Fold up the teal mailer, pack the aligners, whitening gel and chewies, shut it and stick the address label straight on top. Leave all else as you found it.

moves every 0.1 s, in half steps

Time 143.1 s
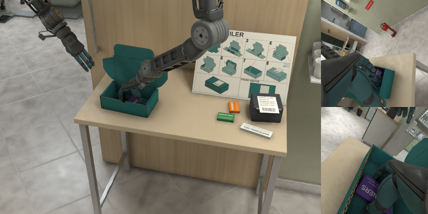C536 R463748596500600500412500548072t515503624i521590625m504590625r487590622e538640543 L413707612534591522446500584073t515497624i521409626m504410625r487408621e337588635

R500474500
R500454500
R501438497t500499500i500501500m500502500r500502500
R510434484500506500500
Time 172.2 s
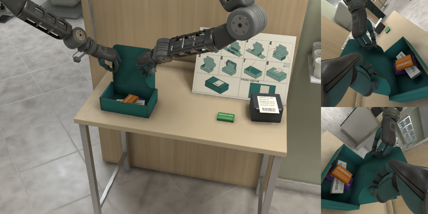C536 R483713598512593534422488561000t516544621i521557624m504557623r487558622e562624525 L443715611510593535401512497000t515455620i521443623m504442623r488440622e357606574

R489500505505522506500t503517492i499487495m500496499r500498500 L509498496500470491500t504483492i500512496m501504499r499500501
R490500507507520506500 L510500498500470491500t505482492m501505499r499500501
R489500505507520506500t504517492r500498500 L510498498500472491500i500513495r499501499e521502479
R490500507505520506500t504518492i499486495m500496499r501495498 L511498500501474493500t506480491m500505498r499502499
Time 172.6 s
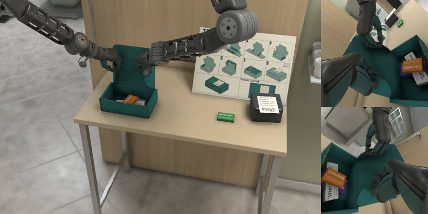C536 R481713600514592536433482572000t515545621i521557624m504557624r487557622e553624519 L445714610509592537404518477000t514456621i521444624m504442624r488441622e361606568

R488500508505520506500 L510498502501474493500t507479490m500506498
R492500506504518505500 L513498499501474493500r499501499
R491500504503518503500t505519491m500495498 L511498500501476493500
R491500504503514503500 L509498500500482496500t509478489r499503499
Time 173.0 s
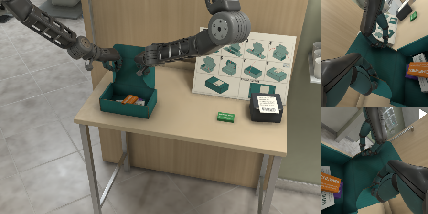C536 R480713601515592537444477579000t514544621i519556625m504557624r488556622e547625516 L446714610506591540411523462000t512456621i521445624m504442625r488440623e366606564

R491500504503510501500 L506500499501488497500
R494500501 L506500499499492498500
L506498499t511478489i499511496r499504498
R496500500501500502500
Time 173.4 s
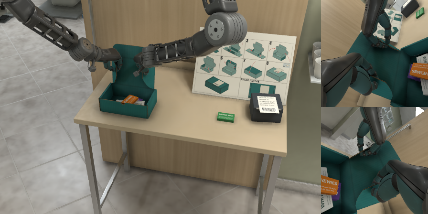C536 R480713602517591537447476582000t514544621i519556624m504557624r488557622e545625516 L446714611505591541413524457000t512456621i521445624m504442625r488440624e368606563

R496500500
Rt507520490r500496498 Lt513477488
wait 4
Lt514477488
hold
R496500500500500500500t507517492i501487495m501496498r499497499 Lt514481491i499509497m500506497
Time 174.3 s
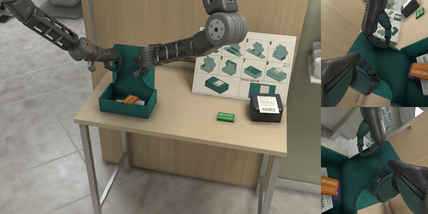C536 R480713602516591538447476581000t514545621i519556625m504557624r488557622e546625516 L446714610505591541413524457000t513456621i521445624m504442625r488440624e368606563

R497500499497492499500t507513494i501490496m501498499 L502498499498506501500t511487495i500506498m500504498r498503498
R500500496497484497500t505509496i500493497r499498499 L499498498498516505500t508492497i500504499m500503499r499502499
R506500493492468493500t502503499i499498499m500499500r500500499 L493498499498534510500t502497499i500501499m500501499r500500499
R508502490489452490500t499499500i499501500m499501500r501502500e572498538 L487500495496548515500t499500500i500499500m500499500r501498500
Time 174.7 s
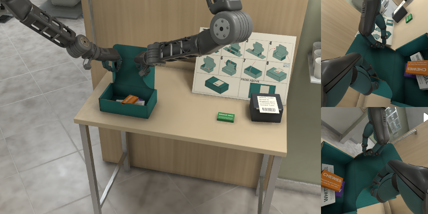C536 R480713600514592536433481572000t515543621i520558625m504557625r487557622e549624517 L445714610507592539406519472000t514458622i521444625m504442625r488440623e365606565

R512502492488440488500t499497500i499503500m499503500r500504500e604502574 L483500497497558517500t499502500i500497500m500497500r501496500
R521502493489434485500t499500500i500500499m499502500r500502501e612498597 L480500500497564517500t499500499i500500499m500499500r500498500
R522502490492432486500t500498500i500502500m500503500r500503500e603490603 L477500504500568515500t500501499i500498500m500497500r500497500
R522500490494432487500t500492500i500506500m500507500r501509500e590484607 L476500504502568514500t500507500i500494500m500494500r500493500
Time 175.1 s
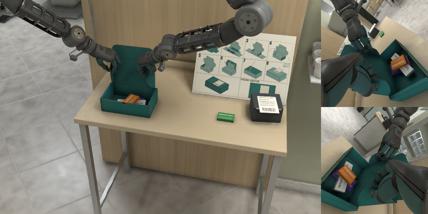C536 R483713598506593535407493535005t514540622i519560625m504561624r488560622e570624534 L441714610513593534402507518005t513460622i521442624m504439625r488436623e353606579

R523494492495436489500t501485502i501509501m500508501r500508499e580478613 L477496504501562513500t501515501i500491501m500492500r500492499
R522486495496444491500t501484503i501506501m500505501r500506499e571472617 L479486503500554511500t502514502m500495501r499496499e462498596
R517472494497454493500t501486502i501506501m500505501r499505500e559468601 L486472502501544506500t501511502i500493501m500495501r499497499e468486576
R513460494497466497500t500493501i501504500m500505500r500505500e546464578 L489458500499534503500i500494500m500496500r499497499
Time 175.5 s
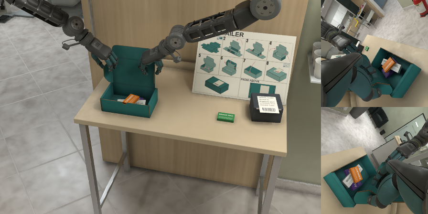C536 R487709597499594535400499499031t515522624i520569626m504569626r488570622e584619556 L438710610518594529415500552029t515476624i521432625m504431626r488430622e345605598

R513452494495478502500t500498500 L489452500496520500500
R514454496493490508500i500502500r500502500 L488456503492508497500t500502500i500497500m500498500
R520468495487508515500i500502500 L483468506481490491500
R525482493479526522500 L478480505471476489500t501501500m500499500
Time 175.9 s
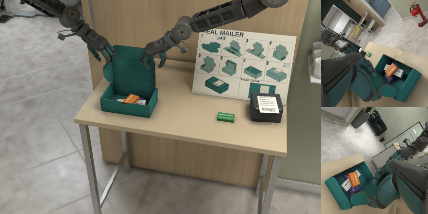C536 R490701596491596528400492497035t515522624i521572625m503572625r488572622e591611562 L435702610522596520415509553035t514478624i521428625m504428625r487427621e339599611

R523492496482526519500 L477492508474476492500
R510496498492512510500 L487498506488486497500
hold
hold
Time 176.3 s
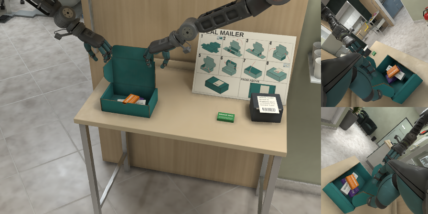C536 R492700595486596523401484507035t515522624i521572625m503572625r488572622e593608560 L433701611523596513411515544036t515478624i521428625m504428625r487427621e338595623

hold
hold
hold
R501502497
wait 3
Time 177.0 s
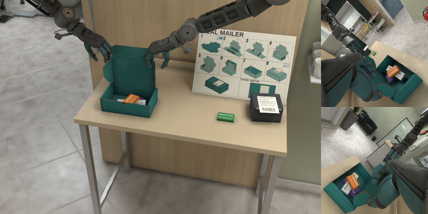C536 R492701595487596524401485507035t515522624i521572625m503572625r488572622e593608559 L433701611523596514411515544036t515478624i521428625m504428625r487427621e338595623

R504500498495506504500t500499500m501501500r500501500 L505498498494496496500t500501500r500499500
R506500499493510508500 L497500499489490496500e512496580
R509500500493512508500m500501500 L490504507490488498500
R508500499493512508500 L484502507488488499500
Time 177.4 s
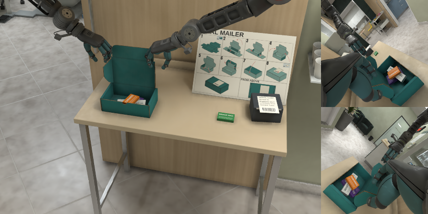C536 R493701595484597521403481513036t515521624i521572625m504573625r488573622e594607558 L432702611524597510409519538036t515479624i521428625m504428625r487426621e340595635

R509502496491514509500 L487500501488488497500e516492559
R512502501493514510500 L489500505488488497500
R508502499493512510500 L491502500488488497500
R508500494493512508500 L491502500489488496500
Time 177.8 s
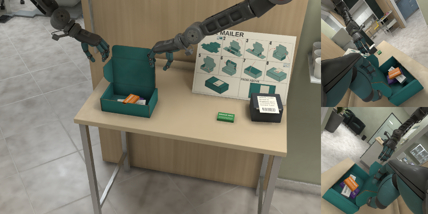C536 R495701594479596517406476523037t515521624i521572625m504573625r488573622e594605556 L430702612526597504407524528036t515479624i521428625m504428625r487426621e342593644

R508500499493512508500 L490502502489488496500
R509502496491512509500 L490500502488488497500
R513502501486524517500t500499500i500501500r500501500 L492502506480476494500t500501500i500499500m500499500
R520504506476542529500 L489504514464458488500
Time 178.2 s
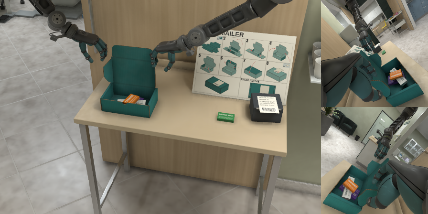C536 R497701594473596512412471536037t515521624i521573625m504573625r488574622e595604554 L428702612529596497405529514037t515479624i521428625m504428625r487426621e343593646

R520508511465556540500i500501500m500501500 L489506520450444485500i500498500m500498500r500499500
R515508524461562544500t500499500 L498508529444438483500t500501500i500499500m500499500
R509508533459566545500t500499500i500501500m500501500r500501500 L510510531442434482500t500501500i500499500m500499500r500499500
R505510535459566545500t500499500 L515510533441432481500
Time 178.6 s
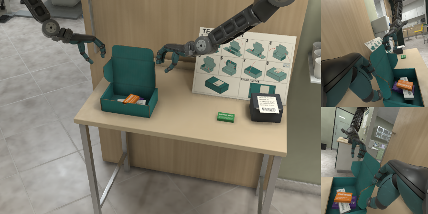C536 R499702598448586504447465577039t515520624i521574625m504574625r488574622e593606550 L428703617546586478415536461039t515480624i521426625m504426625r487426621e345597646

R502510534461566544500t500499500i500501500m500501500 L517510532442434482500t500501500i500499500m500499500r500499500
R502510534462564543500 L516510530444438483500
R502510528466556537500 L513508525451444485500
R501506522477540526500e484518494 L510506517464458488500e510520493
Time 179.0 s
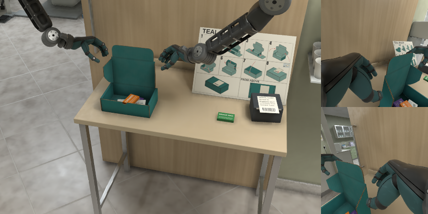C536 R499704605427568511497481598041t515519624i521575625m504575625r488575622e588612546 L432704623568568473447520417041t515481624i521425625m504425625r487425621e347603643

R499504513486524517500 L505504511477474493500
R501502506494512507500 L503502507
L501500502
hold
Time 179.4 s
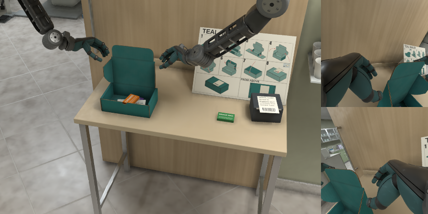C536 R498704606424563515510488599041t515519624i521575625m504575625r488575622e587613546 L433705625573563474458512410041t515481624i521425625m504425625r487425621e348605643

L500500500500500500500
hold
R500500500
R500502500t500499500r500501500 L500502500t500501500
R500510500 L501510497
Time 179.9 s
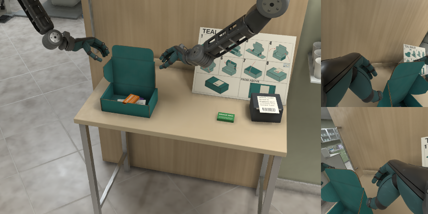C536 R498704607424563515509488599041t515519624i521575625m504575625r487575622e587613546 L433705625573563474458512410041t515481624i521425625m504425625r487425621e348605643

R499520498i500501500m500501500 L502520495i500499500m500499500r500499500
R500532496 L501534493
R497540493500498500500t500497500i500503500m500503500r500503500 L502542490t500503500i500497500m500497500r500497500
R494540492i500503500 L506540489500498500500
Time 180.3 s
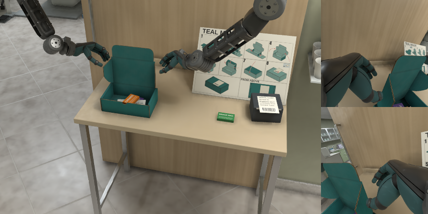C536 R498710606424563515509488599043t515518624i521576625m504576625r487577622e585616548 L433711623573563474458512410044t515482624i521424625m504424625r487423621e351610641

R489532494t500496500i500504500m500503500r500504500 L509530487t500504500i500497500m500497500r500496500
R480520494i500502500 L515518484i500498500
R473508494t500499500r500501500 L520508482t500501500r500499500
R472502495 L522502481
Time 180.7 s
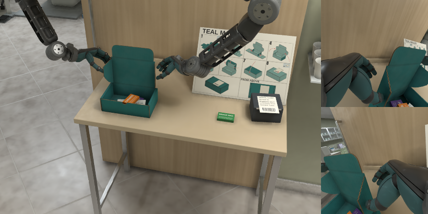C536 R494715605424563515509488599050t515514624i521579625m504579625r487580622e581620549 L436716620574563475459512410050t514486624i521421625m504421625r487420621e354615638

R471500498t500503500i500499500m500499500r500497500 L525500482t501497500i500501500m500501500r500503500
R471500500t501508500i500496500m500498500 L524500485t501492500i500504500m500502500
R472500502t501514498i500493499m500496499r500496500 L525498487t502486498i500508499m500504499r500504500
R475500503t502522495i500488498m501493498 L524498489t502477495i500513498m500507498
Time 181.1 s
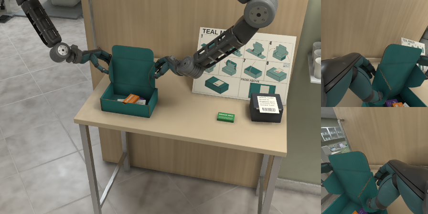C536 R488715604424563514509488599040t514521624i521575625m504577625r487577622e578623547 L441716617574563475458512410040t515479624i521425625m504423625r487423621e355617636

R477500504t502519495i500488498m501492498r500496500 L523500492t502480495i500511498m500508498r500506500
R478500505t502514496r500494500 L524502494e510510502
R478500505t502511498i500490498m500494500r500494500 L524502494i500506499
R480500509i500491498m500495500r500493500 L522500499500500500500t501497499
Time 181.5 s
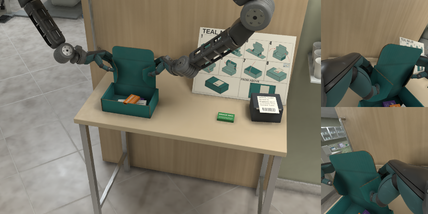C536 R484715605424563514509488599014t515538620i521565624m505569623r487571622e575625547 L446716615574563475459512410017t515464620i521433624m504431623r487429621e357619636

R483500510t502508498i500492498m500495500 L520500500t502489497i500511498m501506500r500505500
R483502512t501504499i500496499m500498500 L518502501
R485502511t501507498i500494499m500496500r500496500 L518502501t502486496i500511498m500506500r500506500
R484502509r500496500 L518500501t502488496i500510497m500505499r500505500
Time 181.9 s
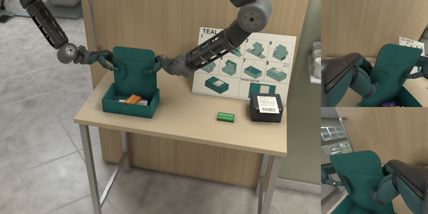C536 R481715607424563515509488599008t516540621i521561623m505564624r487565622e573627547 L449716616573563475459512410005t515458620i521440623m504436623r487434621e358620636

R489502509t501512496i500491498m500496499 L517500503t502489496i499509497m500505499r500505500
R489502509i500492498 L519502503i499510497r500504500
R489500509t502513495i499491497m500498499 L517502503t502488496m500503500
R489500509t502515495i499488497m500497500r500498500 L516502502i500511497m500502500r500502500
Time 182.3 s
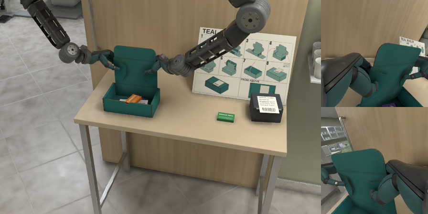C536 R481715609424564515509488599006t515540621i521561623m505560623r488562622e573627548 L450716617573563475459512410002t515458620i520440623m504441622r487439621e359621636

R486502508r500497500 L515502500t503487496i500512497m500503500r500502500
R486502508t502515494i500487496m500497499e493508514 L517502499r500502500
Rt503517493i500489496m500498499 L516502497r500502500
Rt503515494i500490497 L516502497t502489496i501509497m500501500
